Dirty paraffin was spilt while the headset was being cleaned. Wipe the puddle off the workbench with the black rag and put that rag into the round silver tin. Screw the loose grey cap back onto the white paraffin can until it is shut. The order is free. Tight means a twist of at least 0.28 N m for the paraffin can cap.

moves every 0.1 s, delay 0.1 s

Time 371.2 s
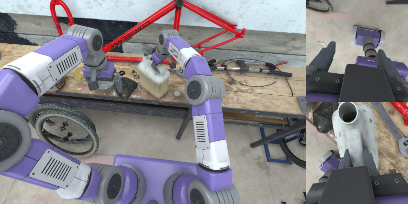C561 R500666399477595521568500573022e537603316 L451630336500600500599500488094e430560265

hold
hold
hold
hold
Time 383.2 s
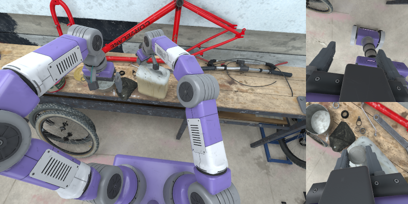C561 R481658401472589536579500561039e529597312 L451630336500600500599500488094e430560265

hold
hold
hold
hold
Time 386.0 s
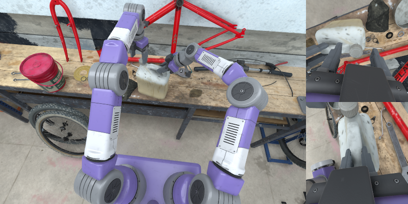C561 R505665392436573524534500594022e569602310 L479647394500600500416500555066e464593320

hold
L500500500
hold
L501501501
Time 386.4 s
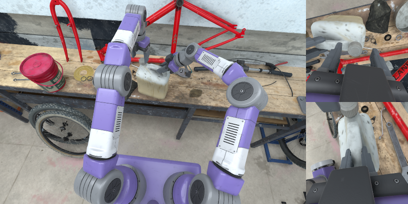C561 R505665392436573523534500594022e569602310 L480649396500600500412500548066e466598323

L503506506
L505513510501500500496
L505517509
L504516506500500500494
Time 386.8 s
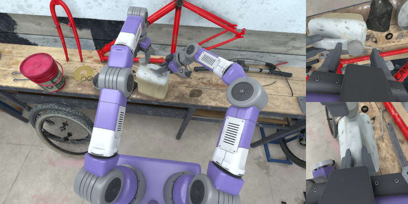C561 R505665392436573524534500594022e569602310 L482654399500600501412499548064e467604325

L502515503
L501514501499500500500
L500508500
hold
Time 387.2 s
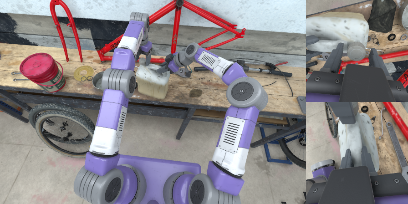C561 R505665392436573524534500594022e569602310 L482659400499600500412500548060e468607327

hold
L500499500500500500460
L500500500500500500460
L500500500500500500460
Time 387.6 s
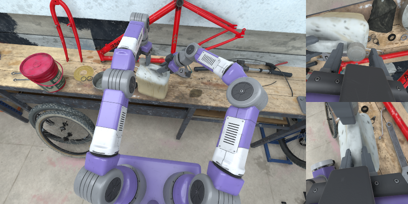C561 R505665392436573524534500594022e569602310 L482659400500600500412500548060e468607327

hold
L500500500500500500460
L499500500500500500460
L499501500
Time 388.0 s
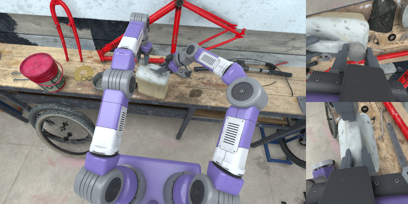C561 R505665392436573524534500594022e569602310 L482659400500600500412500548040e468607327

L499503500
L499504500
L499505500
hold
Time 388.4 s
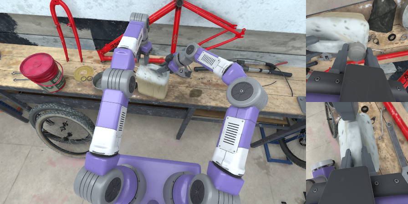C561 R505665392436573524534500594022e568602311 L482659400500600500412500548040e468607327

hold
L499505500500523500500
L499505500500546500500
L499505501499554500500
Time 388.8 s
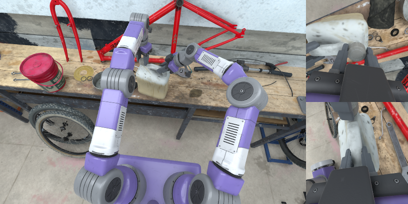C561 R505665392436573524534499594022e569602311 L482659400500600501433499575040e467606326

L500505501499555500500
L499505500500556500500
L499505500500556500500
L499504501500555500500
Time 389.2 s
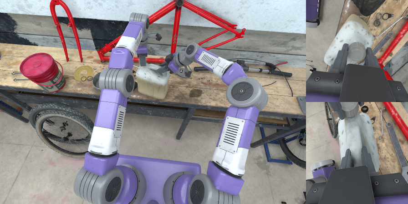C561 R505665392436573524534500594022e569602311 L482659400500600501511499599040e466606327

L499504501500555501500
L499504500500556501500
L499504500500556500500
L499504501500555500500
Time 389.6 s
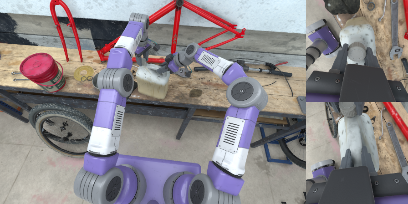C561 R505665392436573524534500594022e569602311 L482659400500600500581499559040e465606327

L499504501500555501500
L499504501500556501500
L499503501500556500500
L499503501500555500500
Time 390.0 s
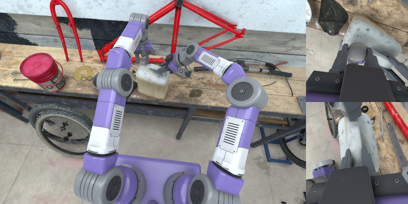C561 R505665392436573523534500594022e569602311 L482659400500600500599500489040e464607327

L499503501500555501500
L499503500500555500500
L499503500500555500500
L499503501500556501500
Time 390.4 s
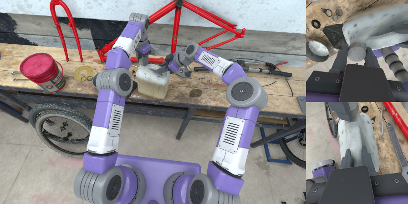C561 R505665392436573524534500594022e568602311 L482659400501600500559499420040e464608328

L500503501500556500500
L499503500500555500500
L499502500500555500500
L500502501500556500500
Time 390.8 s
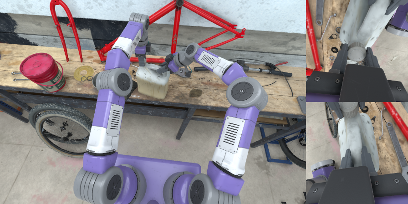C561 R505665392436573524534500594022e569602311 L482660400500600500480500402040e463609328

L500502501500556500500
L499502500500555500500
L499502500501554500500
L499502500500547500500
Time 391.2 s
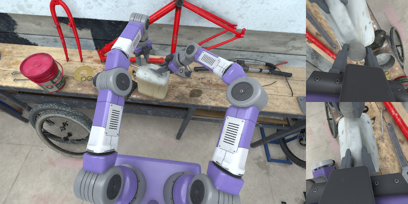C561 R505665392436573523534500594022e568602310 L482660400500600500409500458040e462609328

L500502501500537500515
L500502501500522500500
hold
hold
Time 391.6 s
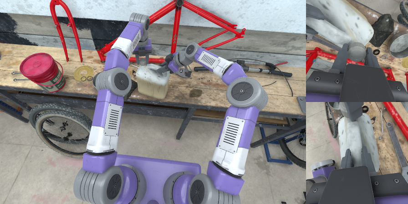C561 R505665392436573523534500594022e569602311 L482660400500600500400500492049e462609328

hold
hold
L500499500500499500500
L500499500500493500500
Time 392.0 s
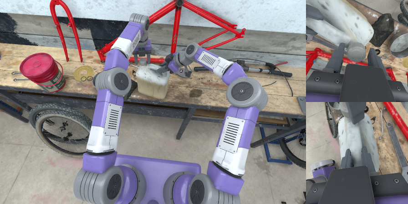C561 R505665392436573523534500594022e569602310 L482660400500600500400500492055e462609328

L500499500500483500500
L500500500500469500500
L500500500500458500500
L500500500500453500500
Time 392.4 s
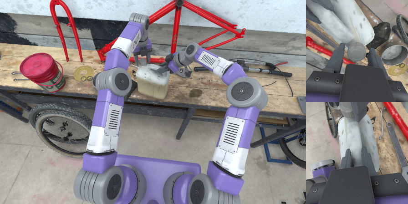C561 R505665392436573523534500594022e569602310 L482660400500600500414500450055e463609328

L500500500500452500500
L500500500500452500500
L501500500500452500500
L500500500500452500500
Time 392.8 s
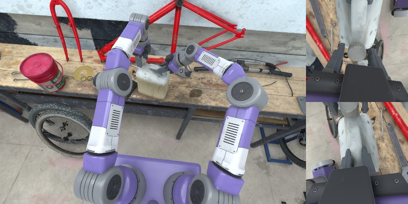C561 R505665392436573523534500594022e569602310 L482660400500600500470500405055e463609328

L500500500500452500500e497500499
L500500500500452500500
L499500500500452500500
L500500500500452500500
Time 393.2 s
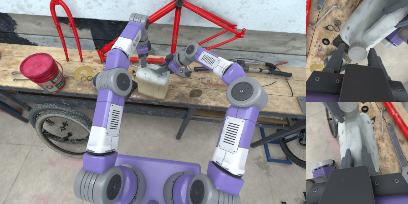C561 R505665392436573523534500594022e569602310 L482660400500600500542500409055e463609328

L500500500500455500500
L500500500500472500500
hold
L500500500500499500500
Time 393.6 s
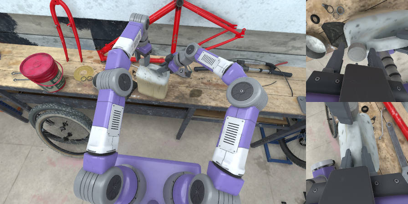C561 R505665392436573523534500594022e569602310 L482660400500600500576500435055e464608328

L500500500500500500460
L500500500500500500460
L500500500500500500460
hold
